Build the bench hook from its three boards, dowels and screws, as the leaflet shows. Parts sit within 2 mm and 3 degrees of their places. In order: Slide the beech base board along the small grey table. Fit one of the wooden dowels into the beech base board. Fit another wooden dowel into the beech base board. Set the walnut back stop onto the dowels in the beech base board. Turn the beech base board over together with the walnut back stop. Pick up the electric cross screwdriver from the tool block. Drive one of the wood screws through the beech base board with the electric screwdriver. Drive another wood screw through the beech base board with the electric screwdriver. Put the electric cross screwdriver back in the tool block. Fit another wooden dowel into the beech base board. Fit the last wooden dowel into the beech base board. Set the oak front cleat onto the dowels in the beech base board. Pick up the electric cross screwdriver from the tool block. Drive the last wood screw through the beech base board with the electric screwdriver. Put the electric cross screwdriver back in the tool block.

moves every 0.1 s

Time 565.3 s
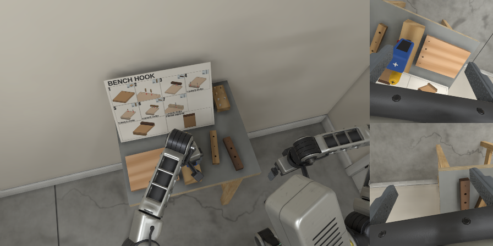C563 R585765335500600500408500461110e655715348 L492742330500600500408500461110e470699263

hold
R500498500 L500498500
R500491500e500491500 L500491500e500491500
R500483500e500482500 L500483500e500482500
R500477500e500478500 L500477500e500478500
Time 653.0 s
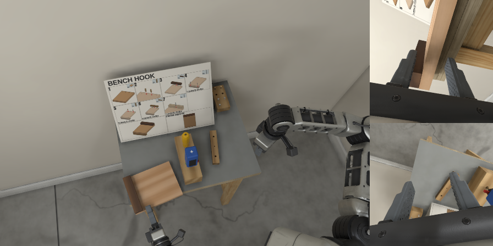C563 R563746350500600499429500429054e631712349 L459810314460500592500600500044e511791200

L496500512
hold
hold
L500500499500500500460
L499500499500500500460
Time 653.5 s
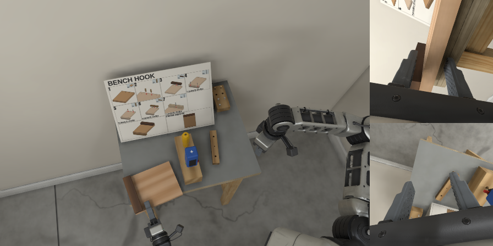C563 R563746350500600499429500429054e631712349 L458810317460500592500600500026e510790204

L499500500500500500474
hold
hold
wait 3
L500491500
L500481500499500502500
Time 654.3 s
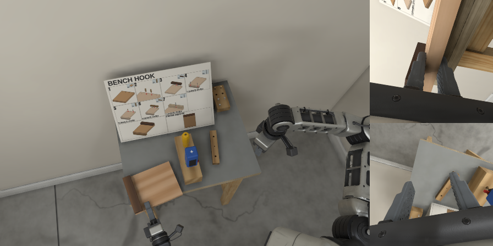C563 R563746350500600499429500429054e631712349 L458808316460502592500600498017e510790203

L500466502496501513500
L501457504492501525500
L502453507490501531500
L502454509489501533500
L503456512489502533500
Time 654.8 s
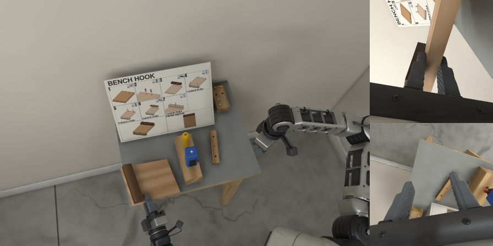C563 R563746350500600499429500429054e631712349 L458786320462502592452585478017e506789201

L505460514489502533500
L506465515489503534500e474488507
L508470515489503534500e472485507
L508476514489503534500
L510481514490503533500
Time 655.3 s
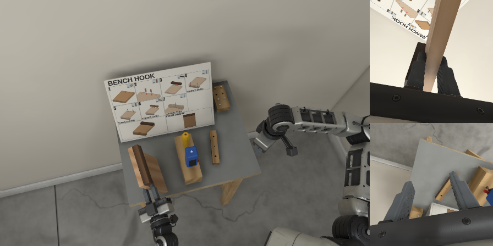C563 R563746350500600500429500429054e631712349 L462770328466501594411531467017e492782205

L511488512490503534500
L513494510490504534500
L513501506490503534500
L514506504491503534500
L515513502491503534500e497497499
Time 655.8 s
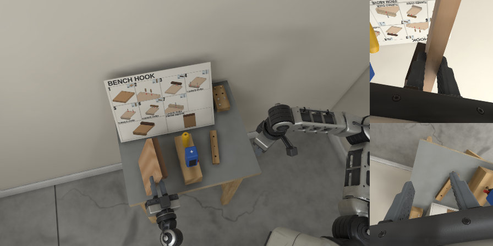C563 R563746350500600499429500429054e631712349 L469771332471501596411464473017e485776208

L515518501492503534500
L513525499492502535500
L513531497491502535500
L511535497491501535500e512510497
L509537497492501534500e516512499
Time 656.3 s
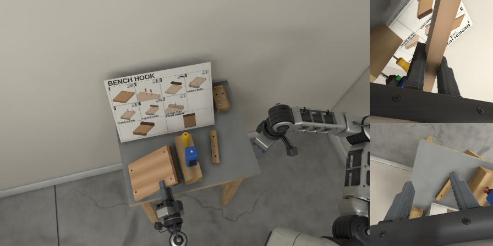C563 R563746350500600499429500430054e631712349 L476788331475500597453413487017e489779206

L506539498492501534500
L503539498492500532500
L502530499496500520500
L501519500
L501512500
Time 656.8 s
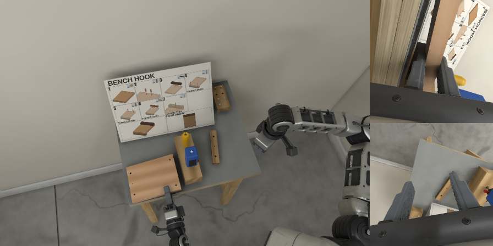C563 R563746350500600499429500430054e631712349 L478805331476500597487401497017e493782209

L500508499
L500504499
hold
hold
L500502499499500500510
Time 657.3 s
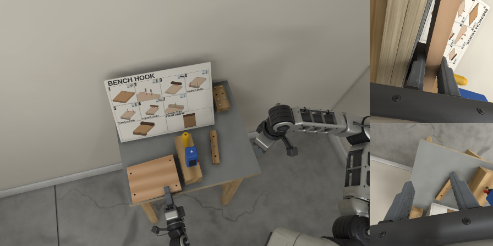C563 R563746350500600500429500429054e631712349 L478805331475500597488401496017e492781210

L500501499499500500508
L500500499
L500499500
hold
L501500498
